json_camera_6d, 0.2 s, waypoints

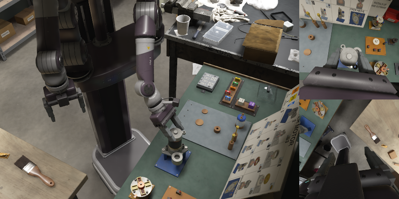R -281 44 1021, 3 68 73, -93 29 -23, 94. L 103 132 1166, 54 78 32, -56 62 -55, 54. Base. Camera 1119, -4 -68 -73
{"right": {"position": [-0.281, 0.044, 1.021], "rotation": [0.370, 0.670, -0.643, -0.928, 0.292, -0.230], "gripper": 0.094}, "left": {"position": [0.103, 0.132, 1.166], "rotation": [0.628, -0.117, -0.769, -0.560, 0.618, -0.551], "gripper": 0.054}, "base": [0.000, 0.000, 0.000]}

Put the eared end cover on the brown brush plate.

{"right": {"position": [-0.280, 0.044, 1.021], "rotation": [0.370, 0.670, -0.643, -0.928, 0.292, -0.230], "gripper": 0.094}, "left": {"position": [0.103, 0.132, 1.166], "rotation": [0.631, -0.113, -0.767, -0.560, 0.618, -0.552], "gripper": 0.060}, "base": [0.000, 0.000, -0.001]}
